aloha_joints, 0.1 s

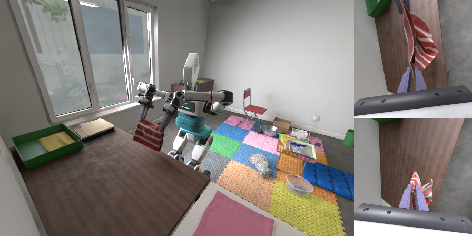R joints 117 34 -92 98 -92 78 -26, 567 -99 1001, 55 14 -83, -83 0 -55, 13. L joints 131 32 -111 98 -82 65 -27, 568 102 1001, 55 -14 -83, -83 0 -55, 13. Torso joints 211. Base. Camera 1193 696 1478, -73 -55 -41, -61 79 3
[2.290, 0.556, -1.934, 1.714, -1.428, 1.140, -0.470, 0.10, 2.045, 0.590, -1.610, 1.713, -1.614, 1.358, -0.451, 0.10, 0.211, 0.000, 0.000, 0.000]

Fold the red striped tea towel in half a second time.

[2.312, 0.552, -1.913, 1.684, -1.412, 1.164, -0.494, 0.07, 2.086, 0.577, -1.612, 1.678, -1.588, 1.367, -0.474, 0.07, 0.211, 0.000, 0.000, 0.000]
